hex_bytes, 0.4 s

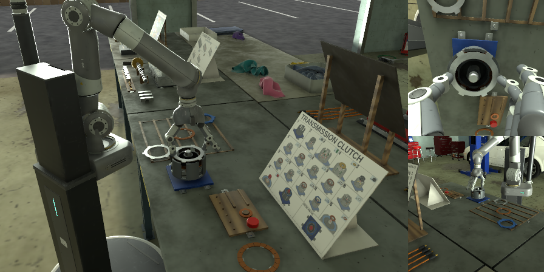R -54 627 1143, 1 100 1, 96 -2 29, 98, tips 0 -63 176, 30 96 176, 0 58 178, -30 101 174. Base. Camera 1601, 0 45 89, 100 0 0

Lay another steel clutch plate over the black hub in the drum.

7FF7FA81981D80E80073C800800800800800800800800800800800800800800800
